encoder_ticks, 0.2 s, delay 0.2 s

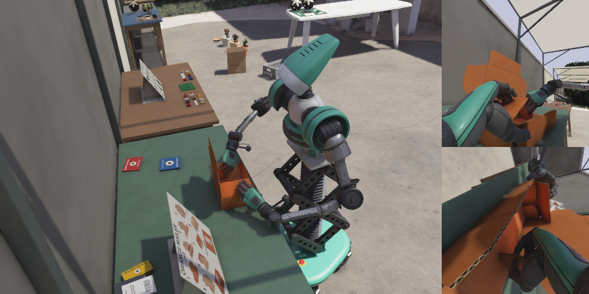R joints 19 56 -41 123 48 -37 -50, 442 -115 32, 60 -1 -80, 5 100 2, 0, tips 16 34 107, 20 48 106, 6 45 63, -10 43 56, -22 42 50. L joints -9 30 -5 101 135 -63 -68, 362 106 90, -5 -95 -31, -62 27 -74, 74, tips 17 -2 124, 21 -91 125, 4 -91 126, -11 -93 122, -27 -91 108. Torso joints 252. Base. Camera 722 1332 1122, -16 -83 -53, -97 24 -8
2262,2686,1579,3445,2598,1623,1478,0,16,34,107,20,48,106,6,45,63,-10,43,56,-22,42,50,1943,2389,1990,3200,3582,1334,1276,74,17,-2,124,21,-91,125,4,-91,126,-11,-93,122,-27,-91,108,252,0,0,2048

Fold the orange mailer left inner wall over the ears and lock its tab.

2263,2680,1570,3431,2602,1627,1468,0,20,50,95,24,30,91,6,45,63,-10,43,56,-22,42,50,1978,2386,1977,3172,3574,1334,1288,72,13,-3,124,21,-92,126,4,-91,125,-14,-89,121,-28,-94,108,251,0,0,2048
